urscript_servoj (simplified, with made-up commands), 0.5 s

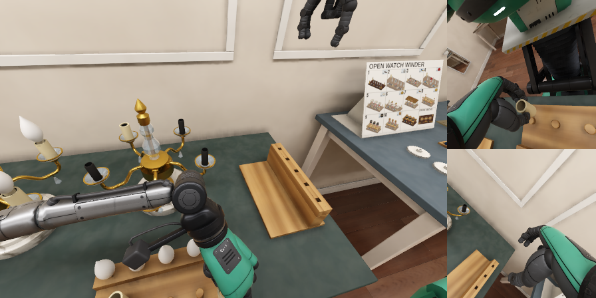R joints 137 63 -92 86 97 -86 13, 535 -331 465, 1 0 -100, 98 20 1, 66, tips 15 6 124, 24 87 125, 6 87 125, -10 40 66, -21 39 59. L joints 79 23 -88 116 103 -74 -61, 233 -61 93, 0 0 -100, 86 50 0, 21, tips 15 -29 124, 24 -64 126, 6 -65 125, -10 -40 60, -21 -40 55. Torso joints 220. Base. Head -14 32. Camera 154 -22 519, 73 -21 -65, -24 -97 4
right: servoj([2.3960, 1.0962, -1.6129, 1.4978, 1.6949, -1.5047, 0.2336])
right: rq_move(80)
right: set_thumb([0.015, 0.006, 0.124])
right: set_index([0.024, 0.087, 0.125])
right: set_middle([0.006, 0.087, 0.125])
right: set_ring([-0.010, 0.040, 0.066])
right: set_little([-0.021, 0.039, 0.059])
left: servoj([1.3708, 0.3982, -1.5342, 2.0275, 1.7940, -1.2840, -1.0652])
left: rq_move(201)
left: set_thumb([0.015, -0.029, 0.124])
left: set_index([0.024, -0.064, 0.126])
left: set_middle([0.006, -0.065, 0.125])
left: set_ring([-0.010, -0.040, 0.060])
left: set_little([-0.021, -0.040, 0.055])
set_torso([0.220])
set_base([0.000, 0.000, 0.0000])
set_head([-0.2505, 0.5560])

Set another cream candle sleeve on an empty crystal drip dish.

right: servoj([2.3936, 1.0966, -1.6142, 1.4983, 1.6945, -1.5023, 0.2333])
right: rq_move(79)
right: set_middle([0.006, 0.088, 0.125])
right: set_little([-0.021, 0.039, 0.060])
left: servoj([1.5310, 0.5966, -1.3112, 2.0716, 2.0469, -1.4117, -0.9714])
left: rq_move(242)
left: set_thumb([0.017, -0.042, 0.121])
left: set_index([0.023, -0.057, 0.124])
left: set_middle([0.006, -0.060, 0.124])
left: set_ring([-0.010, -0.041, 0.057])
left: set_little([-0.021, -0.041, 0.052])
set_base([0.000, 0.000, -0.0002])
